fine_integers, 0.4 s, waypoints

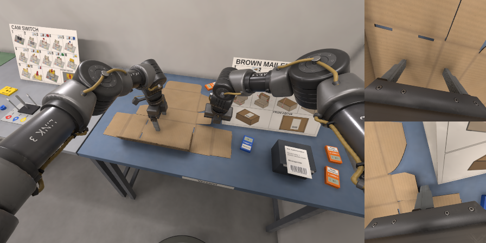R 656 -140 846, 31 -4 -95, -18 -98 -2, 0. L 662 118 836, -2 -10 -99, 98 -19 0, 94. Base. Head 2 50. Camera 124 0 1465, 65 2 -76, 3 -100 0
65574,-13959,84576,30780,-2876,4894,0,66166,11764,83560,23670,19600,-1199,9359,0,0,0,274,8695

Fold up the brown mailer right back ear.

66056,-12931,83617,31561,-3165,5137,27,66066,11886,82245,23660,19556,-1267,9400,2,0,-1,279,8694
